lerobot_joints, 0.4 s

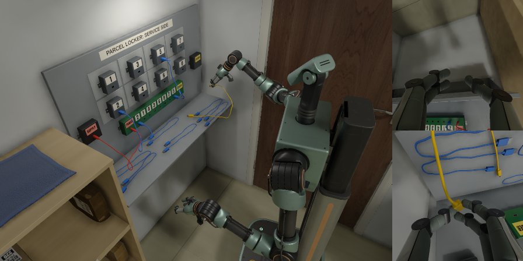R joints 39 55 82 54 -90 -79, 611 -562 982, 56 -1 -83, 26 95 16, 1, tips 0 -10 145, 12 15 147, -12 0 142. L joints -14 16 122 30 -54 -117, 507 212 758, 74 -31 -59, 47 87 14, 26, tips 0 22 145, 12 -22 147, -12 -21 146. Torso joints 591. Base. Camera 87 908 1849, 32 -71 -62, -93 -38 -5
{"right_j1.pos": 39.2, "right_j2.pos": 54.5, "right_j3.pos": 82.0, "right_j4.pos": 53.5, "right_j5.pos": -90.0, "right_j6.pos": -78.7, "right_grip.pos": 1, "right_thumb_x.pos": 0.0, "right_thumb_y.pos": -10.3, "right_thumb_z.pos": 144.5, "right_index_x.pos": 11.5, "right_index_y.pos": 15.0, "right_index_z.pos": 146.9, "right_middle_x.pos": -11.5, "right_middle_y.pos": -0.1, "right_middle_z.pos": 141.9, "left_j1.pos": -14.3, "left_j2.pos": 15.7, "left_j3.pos": 122.1, "left_j4.pos": 30.0, "left_j5.pos": -54.4, "left_j6.pos": -116.5, "left_grip.pos": 21, "left_thumb_x.pos": 0.0, "left_thumb_y.pos": 22.2, "left_thumb_z.pos": 145.1, "left_index_x.pos": 11.5, "left_index_y.pos": -21.7, "left_index_z.pos": 146.5, "left_middle_x.pos": -11.5, "left_middle_y.pos": -21.1, "left_middle_z.pos": 146.2, "t1.pos": 591.0, "forward.pos": 0.0, "left.pos": 0.0, "turn_left.pos": 0.0}

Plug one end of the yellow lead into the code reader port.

{"right_j1.pos": 39.5, "right_j2.pos": 61.0, "right_j3.pos": 85.8, "right_j4.pos": 56.8, "right_j5.pos": -85.7, "right_j6.pos": -59.9, "right_grip.pos": 0, "right_thumb_x.pos": 0.0, "right_thumb_y.pos": 0.8, "right_thumb_z.pos": 139.4, "right_index_x.pos": 11.5, "right_index_y.pos": -6.8, "right_index_z.pos": 137.0, "right_middle_x.pos": -11.5, "right_middle_y.pos": -1.3, "right_middle_z.pos": 141.4, "left_j1.pos": -14.3, "left_j2.pos": 15.7, "left_j3.pos": 122.1, "left_j4.pos": 29.9, "left_j5.pos": -54.5, "left_j6.pos": -116.5, "left_grip.pos": 21, "left_thumb_x.pos": 0.0, "left_thumb_y.pos": 22.3, "left_thumb_z.pos": 145.1, "left_index_x.pos": 11.5, "left_index_y.pos": -21.6, "left_index_z.pos": 146.3, "left_middle_x.pos": -11.5, "left_middle_y.pos": -21.4, "left_middle_z.pos": 146.3, "t1.pos": 591.0, "forward.pos": 0.0, "left.pos": 0.0, "turn_left.pos": 0.0}
